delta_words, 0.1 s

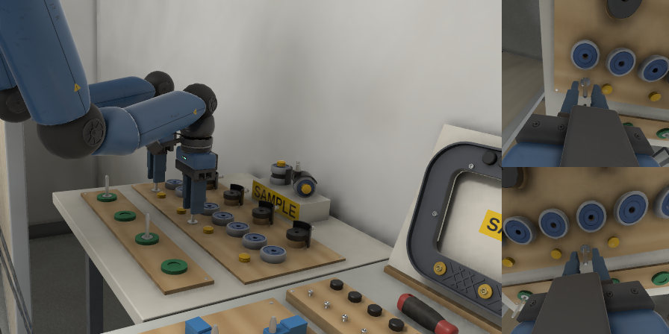R -97 377 1027, 0 100 0, 53 0 -85, 26. L -212 376 1224, 0 100 0, 53 0 -85, 27. Base. Camera 417, 2 27 96, 100 -7 0

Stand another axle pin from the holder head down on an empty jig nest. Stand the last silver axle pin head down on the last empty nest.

R right 0 close 26 L right 0 close 27 B500500500
